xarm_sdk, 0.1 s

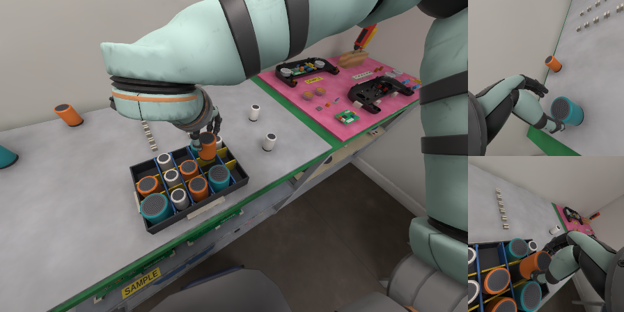R 464 -53 151, 0 0 -100, 77 -64 0, 37, tips 13 12 104, 18 61 105, 4 62 105. L 622 478 113, -1 0 -100, -91 42 0, 62, tips 12 -2 105, 18 -76 106, 4 -77 106. Base. Head -17 38. Camera 218 -23 413, 56 -23 -79, -28 -96 8
right.set_servo_cartesian([464.2, -52.6, 151.2, -179.9, 0.2, 50.0])
right.set_gripper_position(389)
right.move_thumb(12.9, 12.3, 104.4)
right.move_index(17.7, 61.5, 104.9)
right.move_middle(3.6, 62.1, 105.1)
left.set_servo_cartesian([621.9, 478.0, 112.7, 179.7, -0.4, -114.8])
left.set_gripper_position(653)
left.move_thumb(12.3, -2.0, 104.6)
left.move_index(17.6, -76.4, 105.7)
left.move_middle(3.8, -76.6, 105.6)
base.move(0.0, 0.0, 0.0)
head.move(-17.1, 37.5)

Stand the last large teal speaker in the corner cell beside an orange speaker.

right.set_servo_cartesian([464.1, -52.6, 152.1, -180.0, 0.2, 50.0])
right.set_gripper_position(232)
right.move_thumb(13.9, 32.1, 100.5)
right.move_index(17.7, 49.2, 102.1)
right.move_middle(3.6, 55.0, 103.0)
left.set_servo_cartesian([622.1, 479.8, 112.5, 179.7, 0.0, -115.1])
left.set_gripper_position(655)
left.move_thumb(12.4, -1.6, 104.6)
left.move_index(17.5, -76.5, 105.7)
base.move(0.0, -0.1, 0.0)
